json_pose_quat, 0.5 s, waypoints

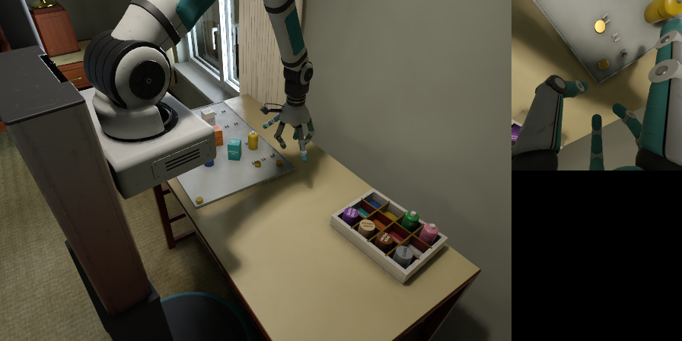R 572 77 126, 0 0 -100, 99 -12 0, 54, tips 0 -35 147, 113 -37 129, 21 29 146, -20 28 146, -112 -36 130. Base. Camera -123 -594 799, 48 60 -64, 78 -62 0
{"arm": {"position": [0.572, 0.077, 0.126], "rotation": [0.001, 0.748, 0.664, -0.002], "gripper": 0.054, "thumb": [0.000, -0.035, 0.147], "index": [0.113, -0.037, 0.129], "middle": [0.021, 0.029, 0.146], "ring": [-0.020, 0.028, 0.146], "little": [-0.112, -0.036, 0.130]}, "base": [0.000, 0.000, 0.000]}

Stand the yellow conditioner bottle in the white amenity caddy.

{"arm": {"position": [0.544, 0.260, 0.111], "rotation": [0.001, 0.759, 0.651, -0.001], "middle": [0.020, 0.028, 0.147], "ring": [-0.021, 0.028, 0.146], "little": [-0.113, -0.036, 0.128]}}
